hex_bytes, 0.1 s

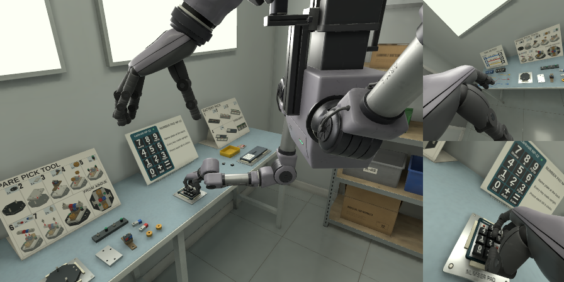R -122 737 1099, -11 99 7, -66 -13 74, 10, tips 15 29 106, 22 65 110, 5 43 74, -11 40 66, -27 38 60. L -90 128 429, 0 100 0, 100 0 -4, 96, tips 15 12 123, 26 -105 124, 5 -106 125, -16 -106 122, -40 -102 103. Base. Camera 759, -1 39 92, 100 3 0

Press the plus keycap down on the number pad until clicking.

7FA8057F7800800800E38800800800800800800800800800800800800800800800800800800800800800000800800800800800800800800800800800800800800800800800800
